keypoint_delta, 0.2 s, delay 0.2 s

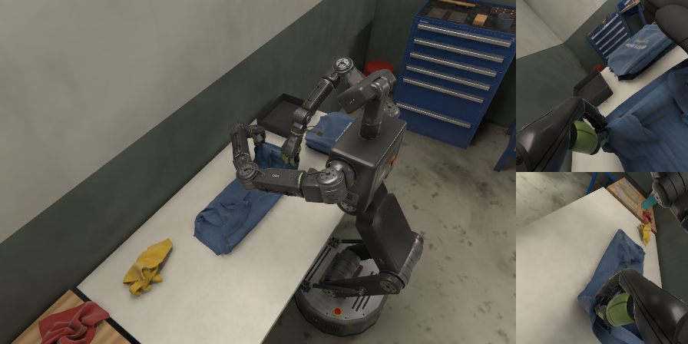R 104 1168 1158, 10 99 13, -62 16 -77, 0, tips 16 41 123, 21 57 125, 4 57 125, -12 52 122, -28 54 110. L -55 1165 1290, 8 99 12, -59 14 -80, 0, tips 16 -42 123, 21 -57 125, 4 -57 125, -12 -52 122, -28 -54 109. Base. Camera 1294, -4 73 69, 100 6 0

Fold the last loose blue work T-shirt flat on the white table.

R478469468503498506509498513t501510497i499493498m500497499r500499500l500500500 L474469469510497513505497505t501491497i499508497m499503499r500500500l500499500 B500500500
